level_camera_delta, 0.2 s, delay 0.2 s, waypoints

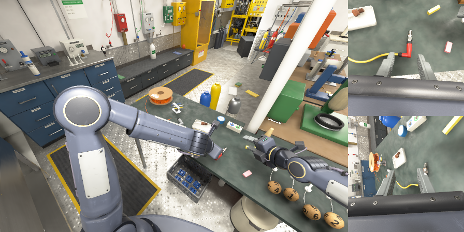R 328 480 360, -19 55 81, 47 78 -42, 44. L 181 517 363, 49 75 44, 67 0 -75, 46. Base. Camera 652, 0 67 75, 100 0 0

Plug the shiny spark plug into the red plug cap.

done
